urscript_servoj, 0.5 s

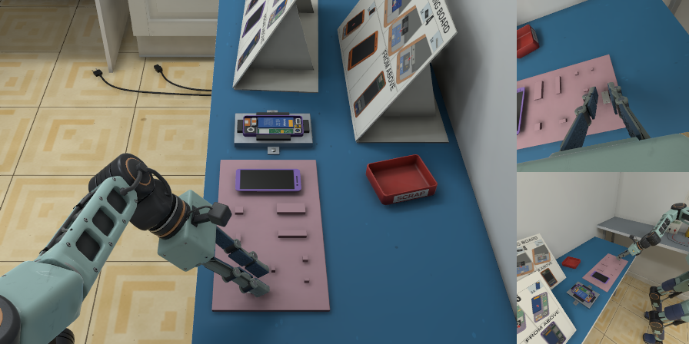R joints 62 84 70 134 -143 71 -82, 539 -26 847, 64 -11 -76, -18 -98 -1, 25. Torso joints 375. Camera 430 -632 1692, 13 70 -70, 98 -18 0
servoj([1.0750, 1.4668, 1.2218, 2.3341, -2.4900, 1.2422, -1.4379])
rq_move(208)
set_torso([0.375])

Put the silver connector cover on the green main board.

servoj([1.0713, 1.4816, 1.1913, 2.3324, -2.5246, 1.2406, -1.4225])
